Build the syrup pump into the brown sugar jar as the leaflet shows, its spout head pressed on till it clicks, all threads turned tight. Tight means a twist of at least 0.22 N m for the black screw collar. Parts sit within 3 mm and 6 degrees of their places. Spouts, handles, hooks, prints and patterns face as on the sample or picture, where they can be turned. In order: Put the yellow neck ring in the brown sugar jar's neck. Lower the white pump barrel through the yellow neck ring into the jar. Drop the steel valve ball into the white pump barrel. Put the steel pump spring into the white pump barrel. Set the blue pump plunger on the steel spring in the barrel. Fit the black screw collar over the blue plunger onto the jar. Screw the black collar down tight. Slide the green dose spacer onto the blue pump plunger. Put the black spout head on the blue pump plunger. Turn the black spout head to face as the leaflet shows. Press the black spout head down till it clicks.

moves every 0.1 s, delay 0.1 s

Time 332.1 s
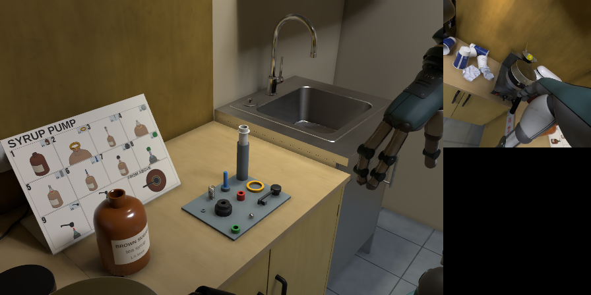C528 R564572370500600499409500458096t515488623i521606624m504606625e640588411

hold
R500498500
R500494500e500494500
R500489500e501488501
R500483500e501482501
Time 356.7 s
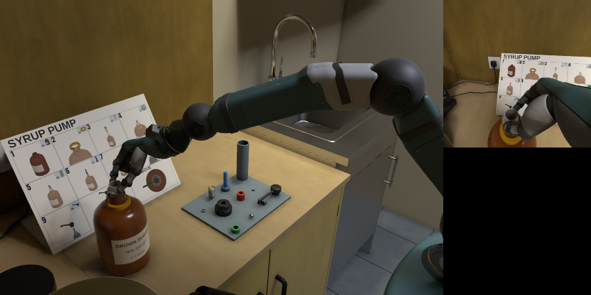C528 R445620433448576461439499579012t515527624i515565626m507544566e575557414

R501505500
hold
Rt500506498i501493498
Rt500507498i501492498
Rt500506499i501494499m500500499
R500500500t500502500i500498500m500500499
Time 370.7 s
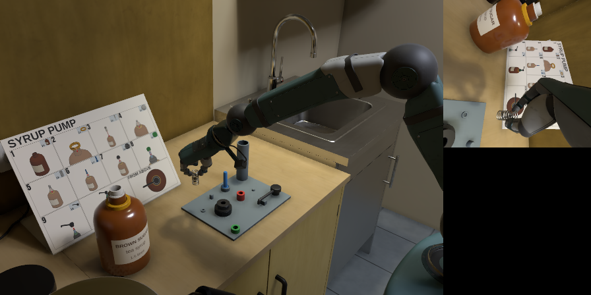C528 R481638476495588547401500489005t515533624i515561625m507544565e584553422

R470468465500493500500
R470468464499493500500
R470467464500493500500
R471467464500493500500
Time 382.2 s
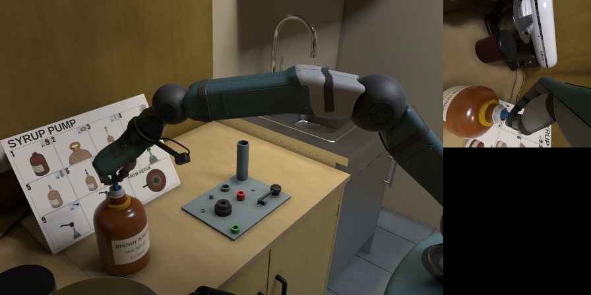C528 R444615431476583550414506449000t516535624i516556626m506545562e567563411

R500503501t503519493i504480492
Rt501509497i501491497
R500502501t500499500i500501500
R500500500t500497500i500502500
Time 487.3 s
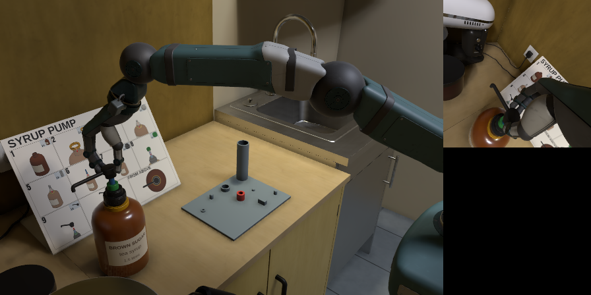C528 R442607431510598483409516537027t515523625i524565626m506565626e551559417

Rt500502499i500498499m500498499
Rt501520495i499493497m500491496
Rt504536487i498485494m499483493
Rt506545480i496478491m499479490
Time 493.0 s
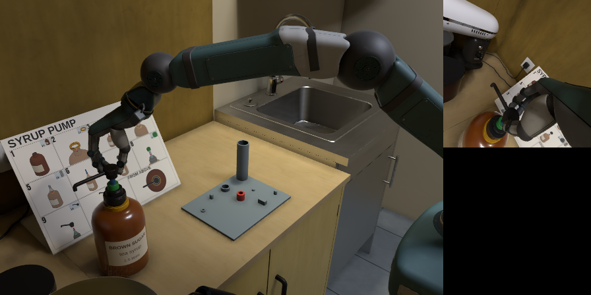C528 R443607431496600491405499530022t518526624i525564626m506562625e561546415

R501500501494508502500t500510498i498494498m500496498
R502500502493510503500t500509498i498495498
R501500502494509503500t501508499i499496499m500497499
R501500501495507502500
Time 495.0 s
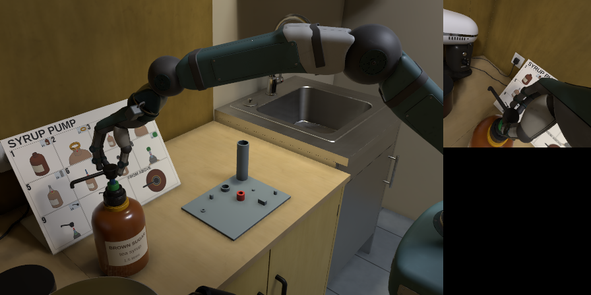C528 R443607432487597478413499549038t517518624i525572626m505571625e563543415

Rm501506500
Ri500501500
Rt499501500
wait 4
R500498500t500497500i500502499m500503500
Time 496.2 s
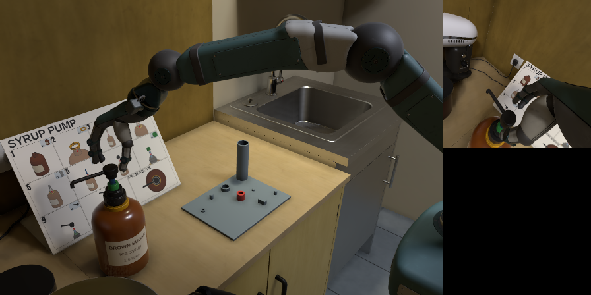C528 R444602432487597478413499550057t515511624i524583625m507583625e564542415

R514478502497505502500
R523475502494508503500
R529472501493510504500
R529474501492511504500
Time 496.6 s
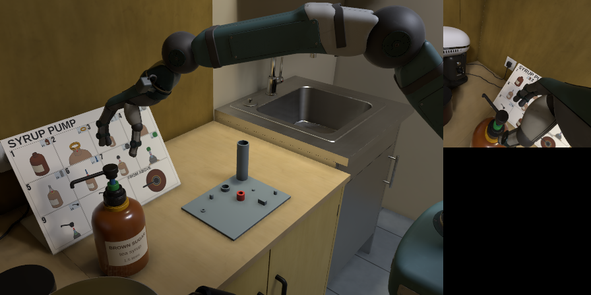C528 R452592432480594473419499559063t515508624i524586625m507586625e574533414

R523480501494508503500
R515488501496505502500
R506495501
hold
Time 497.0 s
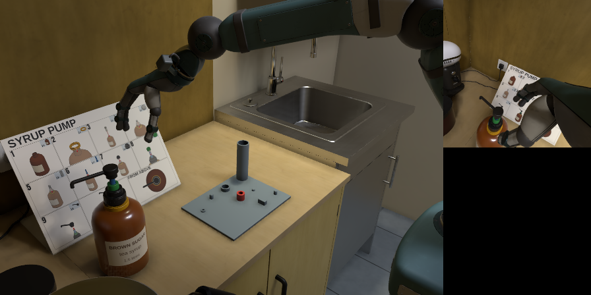C528 R459586432473591469425500566063t515508624i524586625m507586625e582527413

R500500500
hold
hold
hold
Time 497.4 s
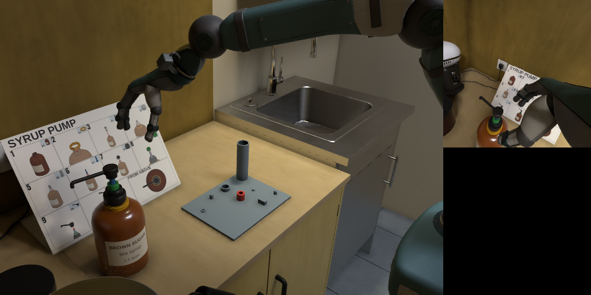C528 R459586432474591469424500566063t515508624i524586625m507586625e582527413

hold
hold
hold
hold
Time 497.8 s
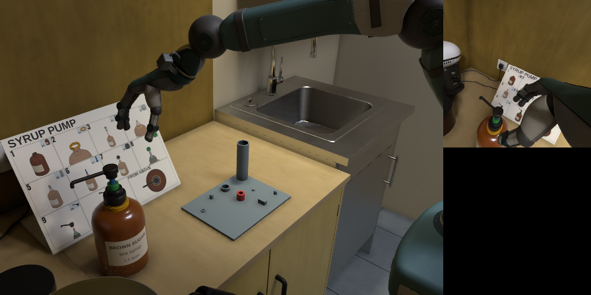C528 R459586432474591469424500566063t515508624i524586625m507586625e582527413

done
